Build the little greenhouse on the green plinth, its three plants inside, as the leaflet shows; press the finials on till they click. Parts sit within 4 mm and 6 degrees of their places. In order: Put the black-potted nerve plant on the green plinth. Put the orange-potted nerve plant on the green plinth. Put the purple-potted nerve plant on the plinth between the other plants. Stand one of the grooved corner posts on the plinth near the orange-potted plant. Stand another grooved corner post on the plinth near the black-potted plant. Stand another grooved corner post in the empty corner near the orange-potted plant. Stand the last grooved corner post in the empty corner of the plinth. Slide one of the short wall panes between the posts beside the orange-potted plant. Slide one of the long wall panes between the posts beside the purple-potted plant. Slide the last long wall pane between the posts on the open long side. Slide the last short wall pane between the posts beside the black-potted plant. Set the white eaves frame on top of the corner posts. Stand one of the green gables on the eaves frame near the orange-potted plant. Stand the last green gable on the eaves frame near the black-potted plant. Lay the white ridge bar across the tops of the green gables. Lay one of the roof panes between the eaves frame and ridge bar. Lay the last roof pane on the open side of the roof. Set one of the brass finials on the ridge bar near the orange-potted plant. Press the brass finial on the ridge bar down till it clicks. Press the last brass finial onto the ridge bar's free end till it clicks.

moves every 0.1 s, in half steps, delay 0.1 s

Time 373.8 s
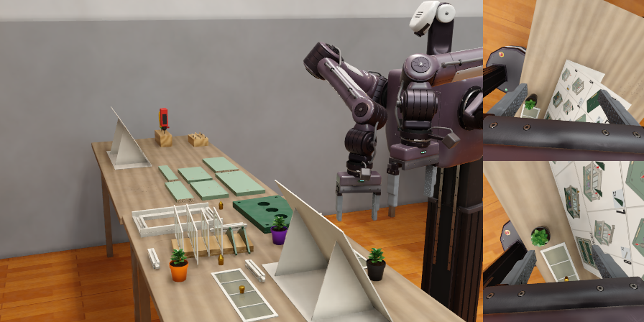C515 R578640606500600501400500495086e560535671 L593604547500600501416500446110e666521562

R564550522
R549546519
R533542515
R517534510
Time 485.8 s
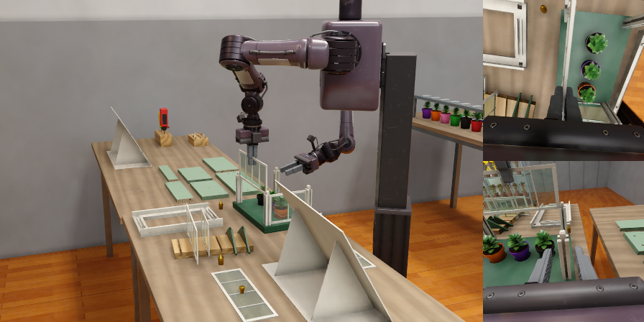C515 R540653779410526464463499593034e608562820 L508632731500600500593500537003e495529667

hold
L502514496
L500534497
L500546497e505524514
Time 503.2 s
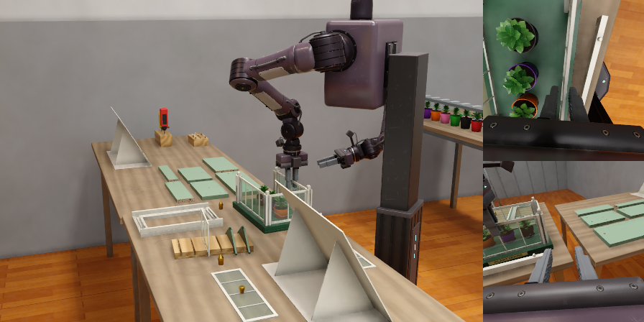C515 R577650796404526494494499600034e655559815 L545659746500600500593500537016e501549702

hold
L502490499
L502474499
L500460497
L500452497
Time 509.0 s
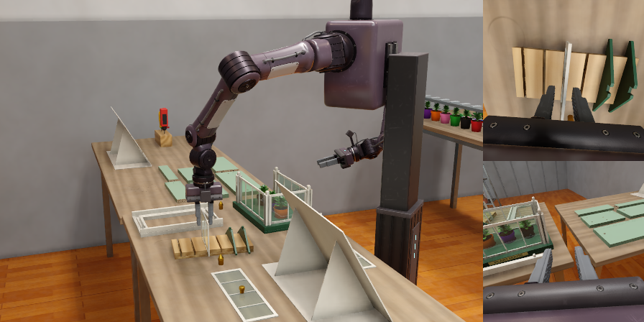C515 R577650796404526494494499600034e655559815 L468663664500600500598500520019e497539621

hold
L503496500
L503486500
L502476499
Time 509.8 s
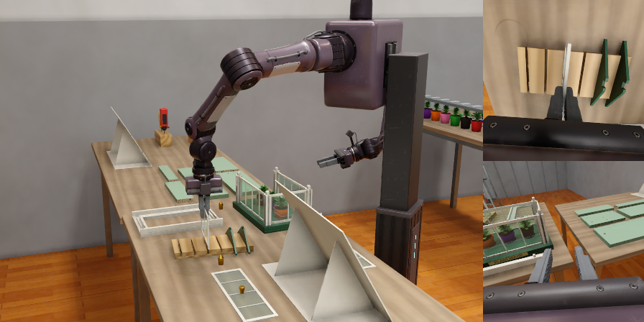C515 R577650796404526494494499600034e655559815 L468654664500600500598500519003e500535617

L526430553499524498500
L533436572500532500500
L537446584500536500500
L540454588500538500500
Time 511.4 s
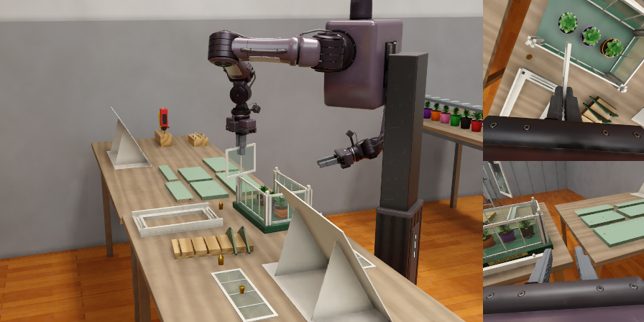C515 R577650796404526494494499600034e655559815 L500623741500600499563500422003e488526677

L541492589503534500500
L542494584501530502500
L539498570500524500500e534496577
L534500557502514499500
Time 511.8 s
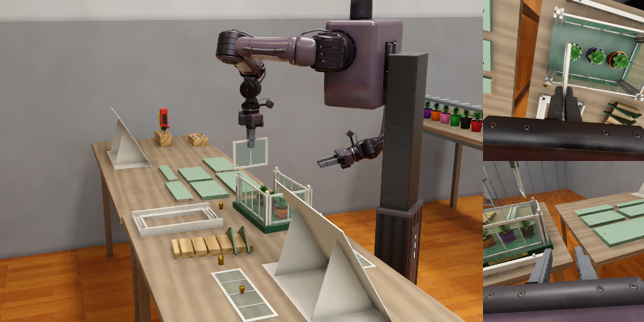C515 R577650796404526494494499600034e655559815 L508622759500600500543500410003e493526692

L523506538503506500500
L515512521
L508516507
L503518498500500500500
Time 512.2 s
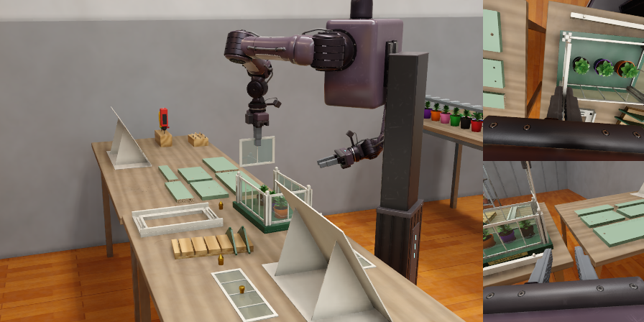C515 R577650796404526494494499600034e655559815 L514624769500600500537500407003e498527702

hold
L500500497
hold
hold
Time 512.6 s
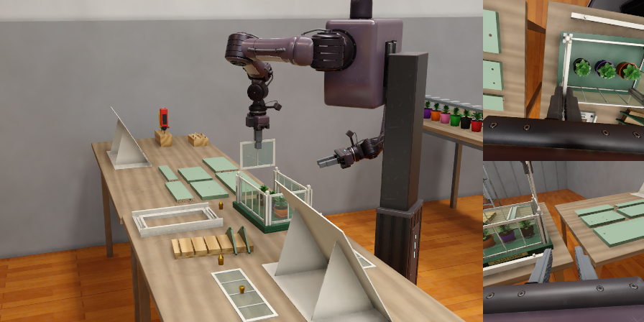C515 R577650796404526494494499600034e655559815 L515626769500600500537500407003e499528703

L500498497
hold
L501498494
hold
L499498496
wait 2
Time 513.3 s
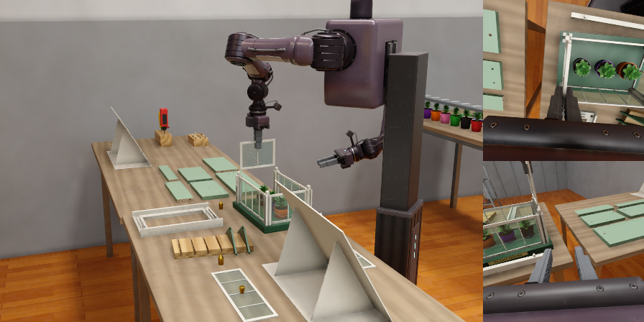C515 R577650796404526494494499600034e655559815 L514626769500600500537500407003e498528702

L502504496
L504512495
L502514496
L502514496
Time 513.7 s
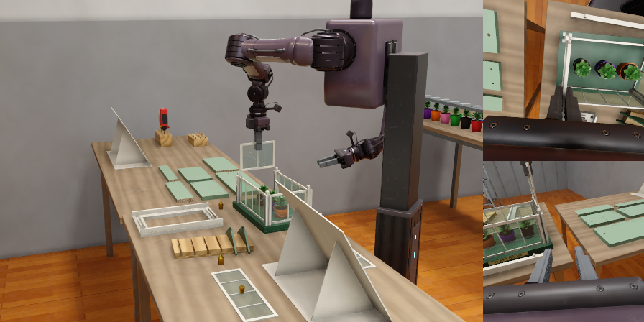C515 R577650796404526494494499600034e655559815 L515629769500600500537500407003e499530703

L501514494
L499512496
L500512497
L500510497
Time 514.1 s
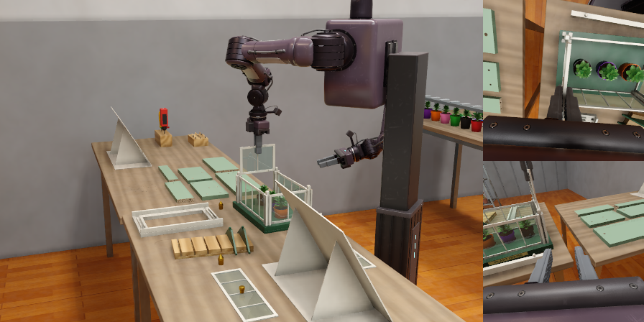C515 R577650796404526494494499600034e655559815 L514631769500600500537500407003e499531703

L500506497
hold
L502498496
hold
hold
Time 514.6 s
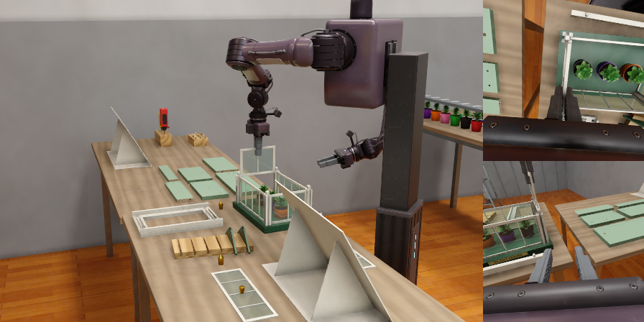C515 R577650796404526494494499600034e655559815 L515633769500600500537500407003e499532703

hold
L500516497
L502534496
L502544496
L500550497
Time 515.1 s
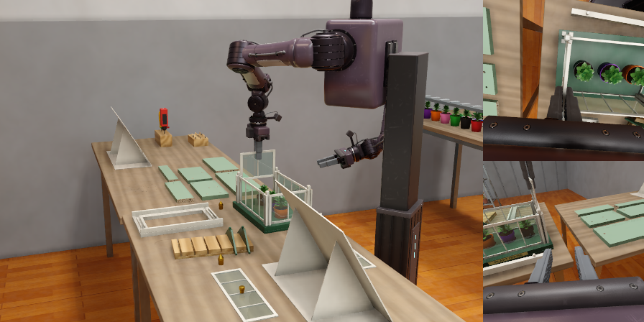C515 R577650796404526494494499600034e655559815 L515638769500600500537500407003e500535704

L500552497
L500550497
L502548496
L502546496
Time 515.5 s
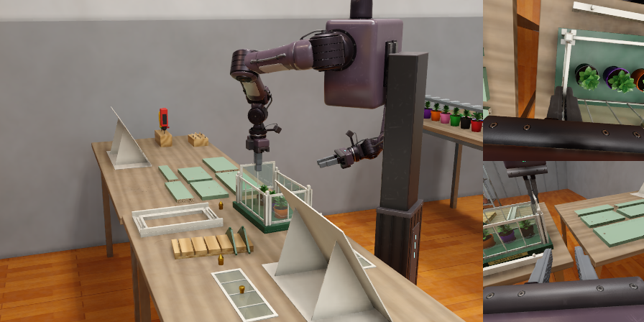C515 R577650796404526494494499600034e655559815 L515650769500600500537500407003e502542705

L499536496e514518512
L500526497
L500516497
L500512497
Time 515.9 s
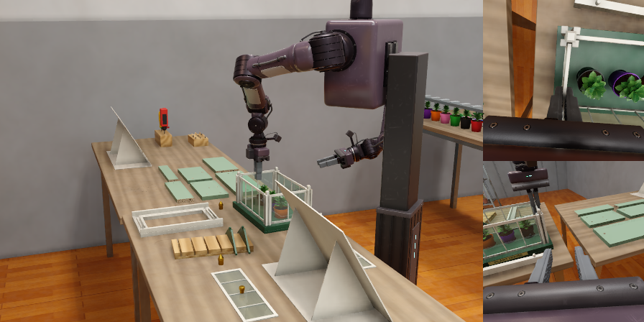C515 R577650796404526494494499600034e655559815 L515658769500600500537500407003e505547707

L500506497
hold
hold
L502500496500500500513
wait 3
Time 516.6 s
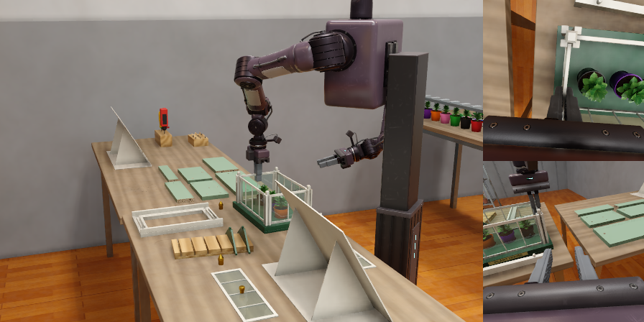C515 R577650796404526494494499600034e655559815 L515659769500600500537500407003e505547707

hold
L500500497
L500490497
L500474497
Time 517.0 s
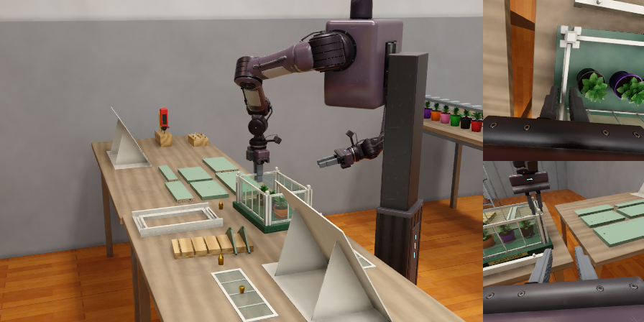C515 R577650796404526494494499600034e655559815 L515659769500600500537500407016e505547707

L500460497
L500452497
L496450488500500500514
L492454469498500501500
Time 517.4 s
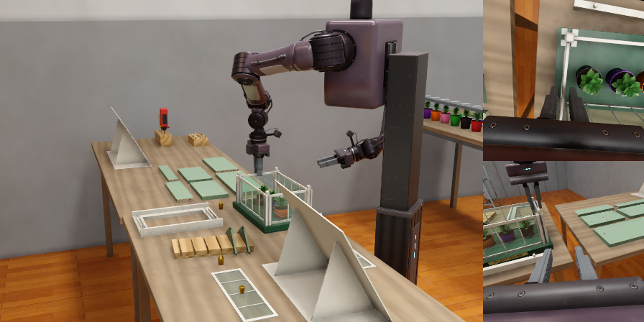C515 R577650796404526494494499600034e655559815 L515651769500600500537500407016e503543706

L477464445498500504528
L459478424498500507500e464470452
L445492412497502510535
L435502412496502511500
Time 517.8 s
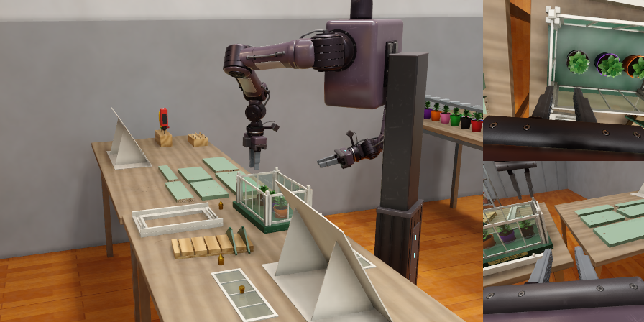C515 R577650796404526494494499600034e655559815 L508644755496600498537500407044e493535693

L428510416494502512500
L423516420494502512500
L421520424496502511500
L419524428497502512500e486512448
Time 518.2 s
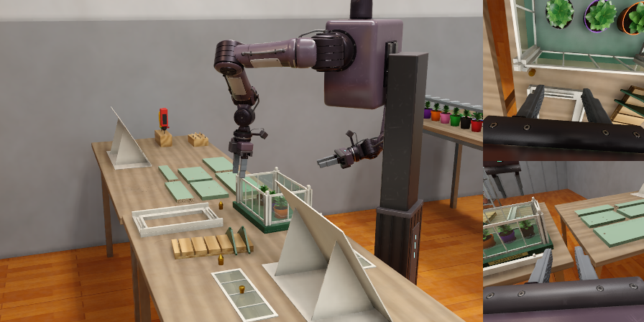C515 R577650796404526494494499600034e655559815 L493646740488599495535500407058e490534684

L416528430495502514500e490516453
L416532430494502512500e494518462
L417534435497502512500e496526458
L416538437497502512500e499530461
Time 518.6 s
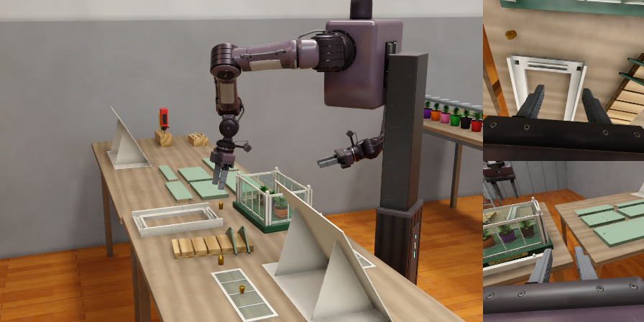C515 R577650796404526494494499600034e655559815 L472653723478597492534499406058e487538670

L420540439497502512500e502538466
L427542445497502512500
L440544452497500510500
L455542466e508534497
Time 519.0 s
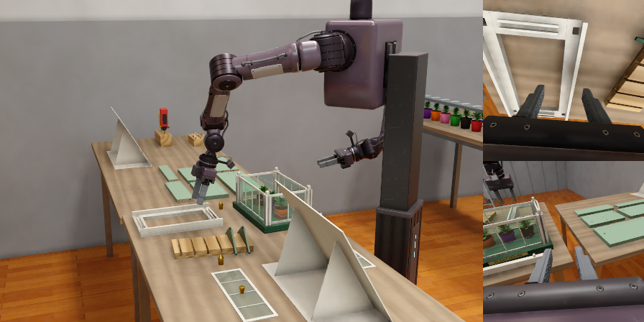C515 R577650796404526494494499600034e655559815 L455663710469595489533500405058e488545665

L472536479500500503500e509538496
L485530486
L494520495
L499508498
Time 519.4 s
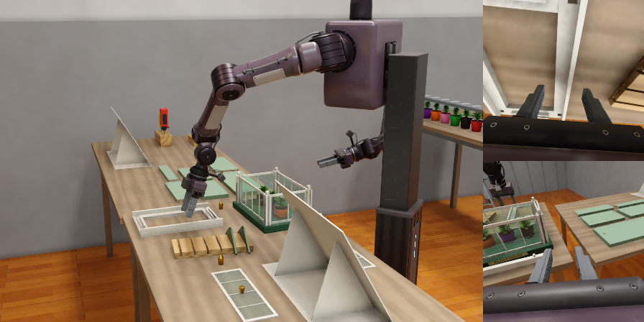C515 R577650796404526494494499600034e655559815 L449670706468594488533500406058e489551665

hold
hold
L496512495
L492526493
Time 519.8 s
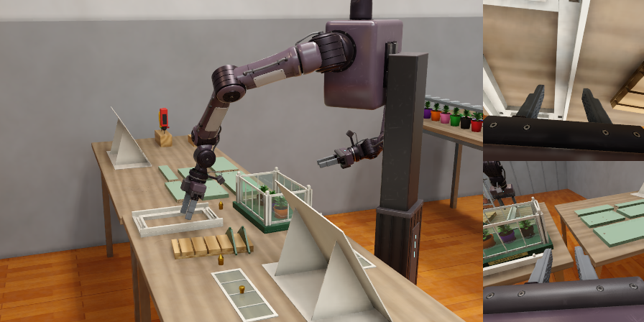C515 R577650796404526494494499600034e655559815 L448672706468594489533500405058e489552666

L492530493
L492528496
L492526496
L494522495
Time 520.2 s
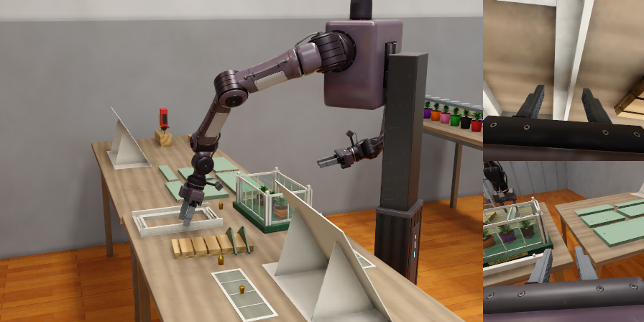C515 R577650796404526494494499600034e655559815 L446678705468594488533500406058e491556668

L494518495
L496514495
L499508498
hold
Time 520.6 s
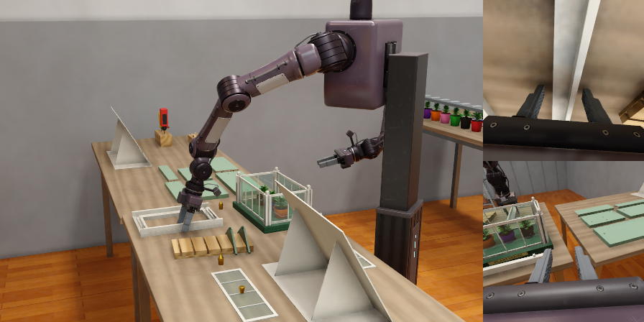C515 R577650796404526494494499600034e655559815 L445683705468594489533500405058e493560670

L500498497
L500498497500500500460
L500498497500500500460
L503498498500500500460
hold
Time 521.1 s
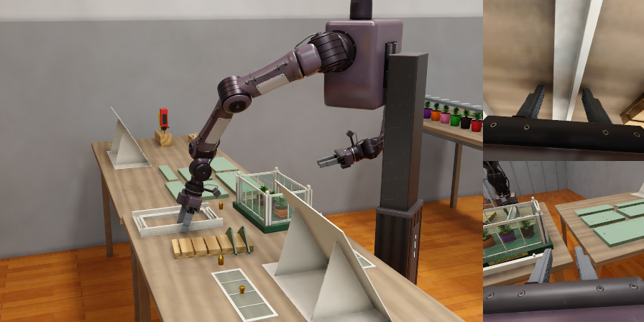C515 R577650796404526494494499600034e655559815 L445683705468594488533500405058e493560671

L500498497501500502460
L500498497501500502468
L500496497500500500500
L500486497
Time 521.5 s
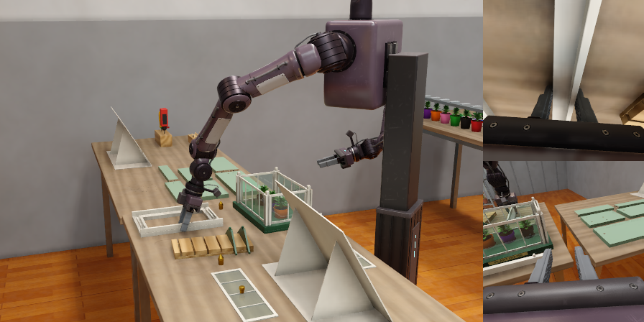C515 R577650796404526494494499600034e655559815 L445683705468594489533500405032e493560670

L500474497
L498454501503502500500
L502436503503508500500
L507420502501518502500
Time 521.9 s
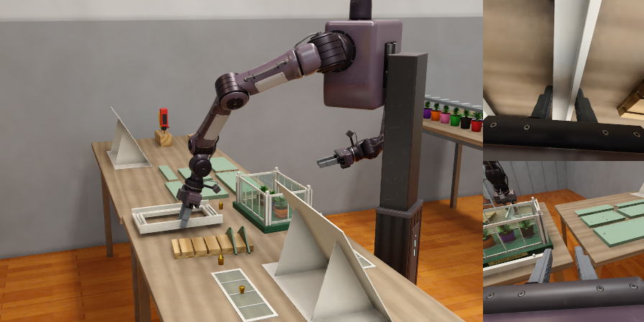C515 R577650796404526494494499600034e655559815 L445678705468594488532499405032e491556668

L511414504501528502500
L515416507503532500500
L522420509503534500500e494452448
L527422513503536500500
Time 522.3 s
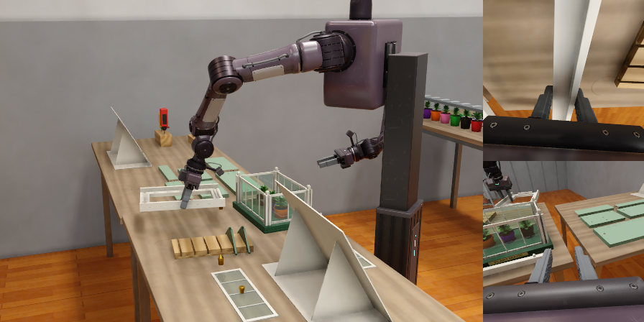C515 R577650796404526494494499600034e655559815 L447660706466594495512499401031e487542657

L532424516502536499500
L540428518502536499500
L548434522503536500500
L555440524503536500500
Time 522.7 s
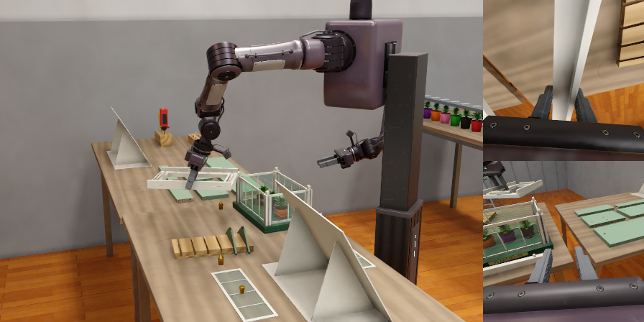C515 R577650796404526494494499600034e655559815 L455642710467594506479499402031e487531644

L559446523502536499500
L563452525502536499500e503472488
L569458529502534499500
L571466529502536499500
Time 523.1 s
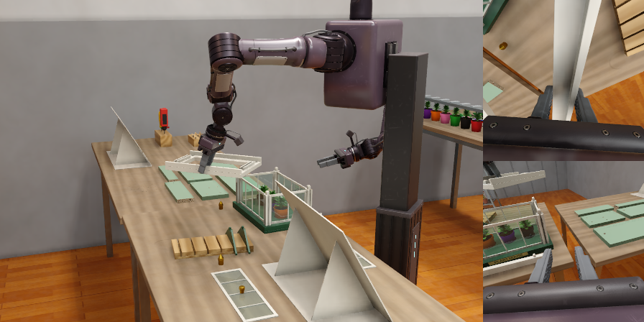C515 R577650796404526494494499600034e655559815 L467632715469594515455499411031e488526641

L574472530502536499500
L577478530503536500500
L579486529502536499500
L579496529503536498500
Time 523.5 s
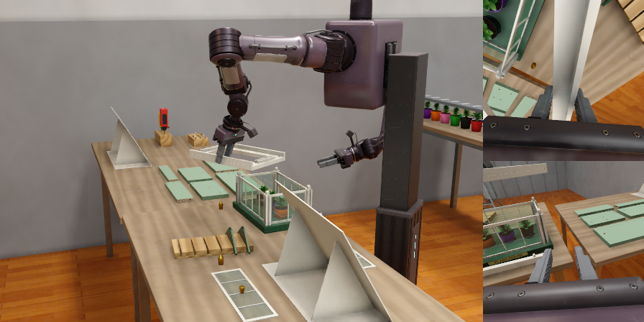C515 R577650796404526494494499600034e655559815 L483626722474594522432499427031e488523642

L579506529503536498500e493502530
L575518527502534499500
L565530524500532497500
L551542519502528496500
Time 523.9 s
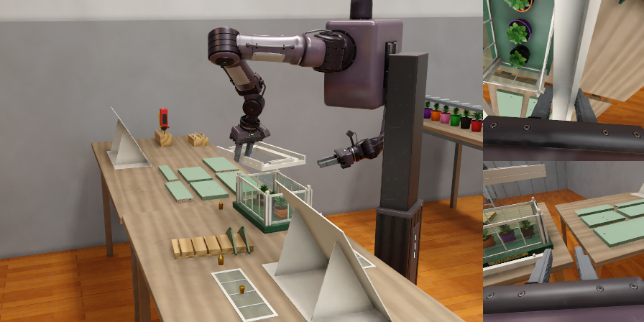C515 R577650796404526494494499600034e655559815 L502629729482594529413498451031e486525652

L534550512503520498500e498540514
L518546501502510499500e501546502
L508536497e502538496
L502526496e502520499
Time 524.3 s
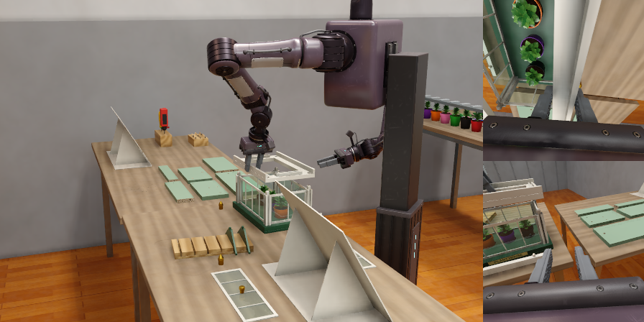C515 R577650796404526494494499600034e655559815 L508639732486594531407498463031e486532654

L502518496
L503506498
L503500498502500496500
hold
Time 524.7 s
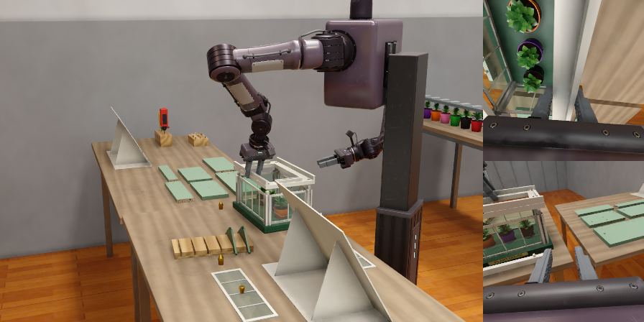C515 R577650796404526494494499600034e655559815 L508643732486594531407499463031e486535655

hold
L499500496
L500504493502500496500
L501506494
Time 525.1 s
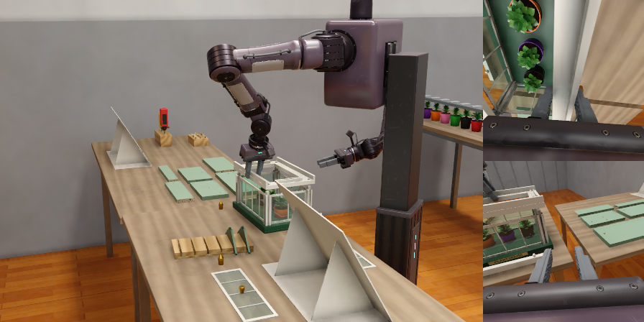C515 R577650796404526494494499600034e655559815 L508644732487594531407500463031e486536654

L502508496
L502508496
L503508498
L502508499
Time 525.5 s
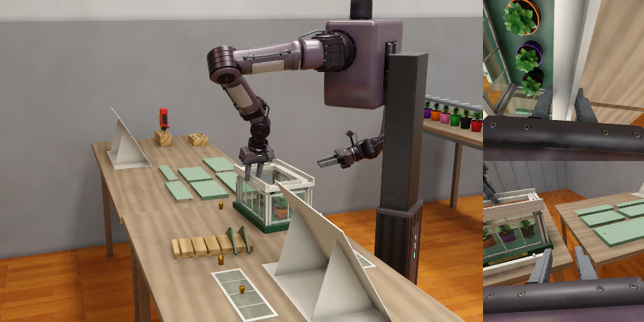C515 R577650796404526494494499600034e655559815 L508647731488594532407501463031e486537654

L500508497e504514495
L500506497e507522490
L502506496e504518489
Le504508495
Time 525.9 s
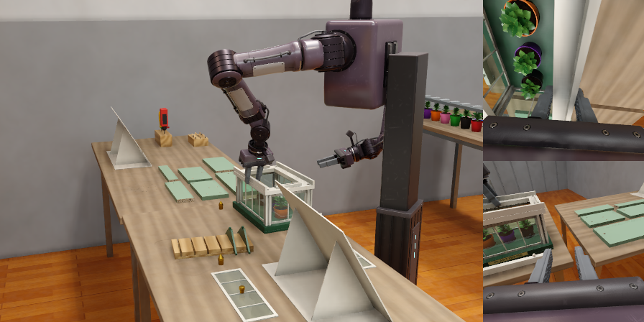C515 R577650796404526494494499600034e655559815 L508649731488594532407500463031e487541653

L502500496
hold
hold
L502502496500500500514
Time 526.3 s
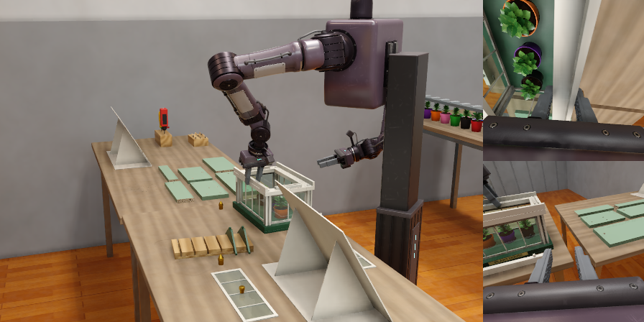C515 R577650796404526494494499600034e655559815 L508649732488594532407501463031e487541652

hold
hold
hold
hold
hold
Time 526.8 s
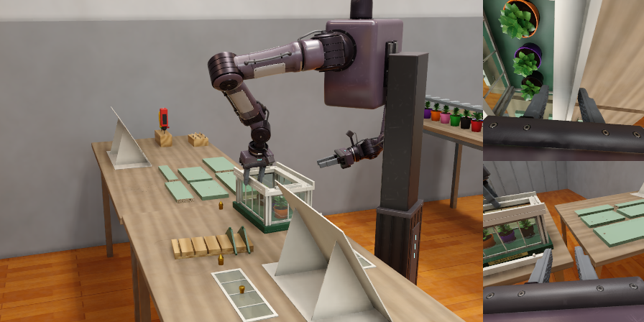C515 R577650796404526494494499600034e655559815 L508650731488594532407501463045e487541652

L500496497
L500482497
L499466498
L500456497
L501454492500502500492
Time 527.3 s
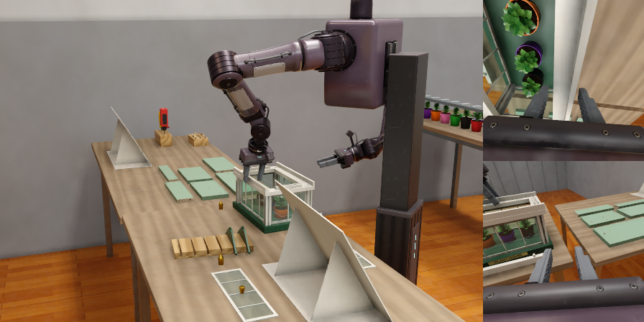C515 R577650796404526494494499600034e655559815 L508646731488594532407501463045e487539651

L498460474496502498500
L493468450493504498483
L490480423488506497500
L488492400484508495475
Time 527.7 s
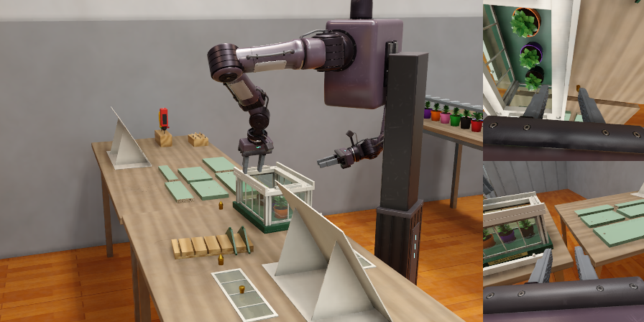C515 R577650796404526494494499600034e655559815 L507637724490595529406500465042e488533641

L488504392482510493500
L486514391480510493500e528504427
L486524391478510494500
L488534392479510495500e530512446
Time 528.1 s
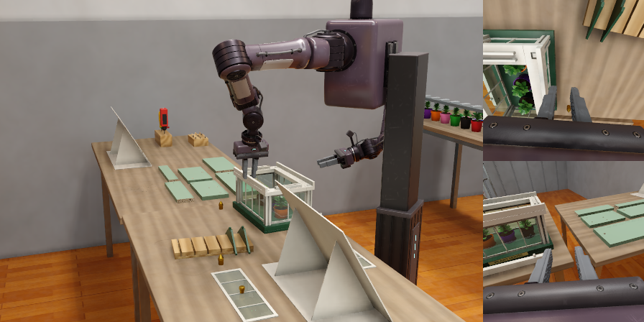C515 R577650796404526494494499600034e655559815 L504637703495598517404500471020e493532628

L487542398479510495500e525516457
L486550403482510496500e521516472
L488556417489506498500e521516472
L490560433494502499500e517518480
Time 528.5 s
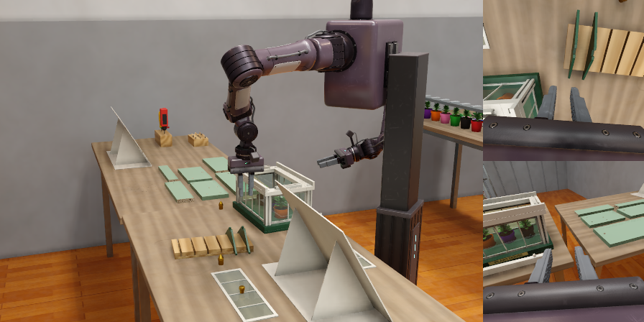C515 R577650796404526494494499600034e655559815 L500649678500600502402500480020e500536616

L494560455
L497554472
L499540488
L502528496
